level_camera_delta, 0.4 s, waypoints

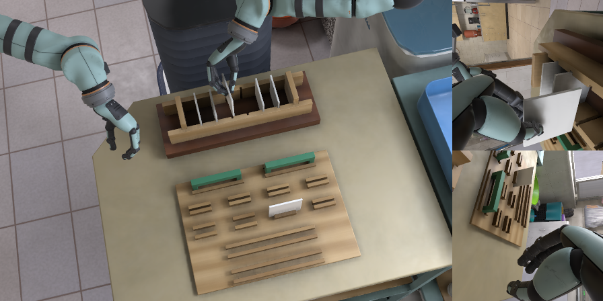R -272 1066 461, -24 85 -47, 89 -1 -46, 21, tips 13 22 105, 18 56 105, 3 56 105. L -53 1088 608, 15 72 -68, 97 0 22, 0, tips 12 -33 105, 18 -46 106, 5 -46 105. Base. Camera 1232, -5 92 39, 100 5 0

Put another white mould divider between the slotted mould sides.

R500500500t500500500m500500500 L499506505493508498499t499494498i501503499m499504499 B500500500
